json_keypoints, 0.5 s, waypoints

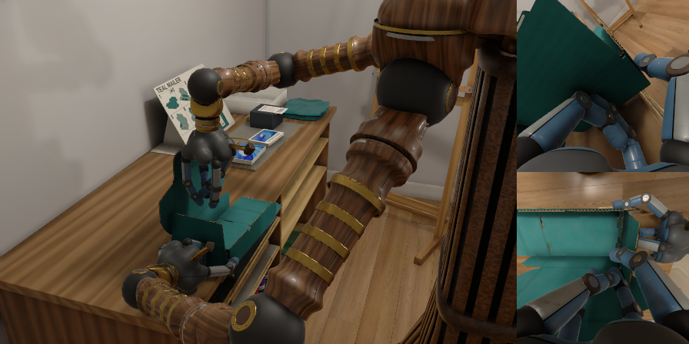R 554 75 198, 0 0 -100, 75 66 0, 0, tips 0 24 163, 25 4 185, -1 29 185, -26 3 184. L 553 117 43, -6 -95 -31, -100 6 0, 157, tips 0 75 180, -26 0 110, 2 -101 178, 16 0 140. Base. Camera 41 1087 803, 32 -84 -43, -94 -35 0
{"right": {"points": [553.7, 75.0, 317.8, 546.0, 68.4, 197.8, 561.0, 81.6, 197.8], "thumb": [0.0, 24.1, 162.8], "index": [24.7, 4.2, 184.6], "middle": [-0.6, 28.6, 185.0], "ring": [-26.4, 3.2, 183.9]}, "left": {"points": [559.7, 230.7, 80.1, 464.8, 121.9, 42.9, 641.3, 111.4, 43.6], "thumb": [0.0, 75.1, 179.8], "index": [-26.3, 0.0, 109.9], "middle": [1.7, -101.4, 177.7], "ring": [16.1, 0.3, 139.9]}, "base": [0.0, 0.0, 0.000]}

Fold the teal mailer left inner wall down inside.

{"right": {"points": [553.7, 74.8, 317.7, 540.6, 63.4, 197.8, 566.4, 86.4, 197.7], "thumb": [0.0, -0.3, 178.7], "index": [34.3, 0.3, 135.0], "middle": [0.1, 34.1, 134.9], "ring": [-33.9, 0.1, 134.8]}, "left": {"points": [559.9, 230.6, 80.2, 472.0, 121.6, 42.9, 634.0, 111.7, 43.3], "thumb": [0.0, 66.3, 179.2], "index": [-25.7, 0.0, 114.2], "middle": [0.7, -86.6, 180.4], "ring": [23.9, 0.1, 127.3]}, "base": [0.1, -0.1, -0.001]}
